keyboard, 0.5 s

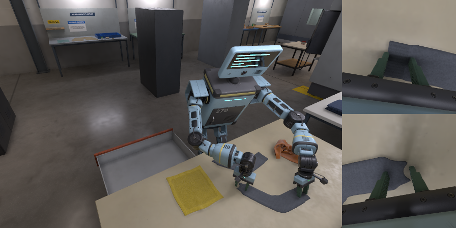R 435 922 653, 5 100 -3, -83 6 56, 45. L 772 920 611, 12 96 -26, -91 0 -40, 45. Base. Camera 1756, 1 54 84, 100 -2 0

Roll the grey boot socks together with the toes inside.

R> d1 f2 w2 x29 L> a1 f2 w3 x20
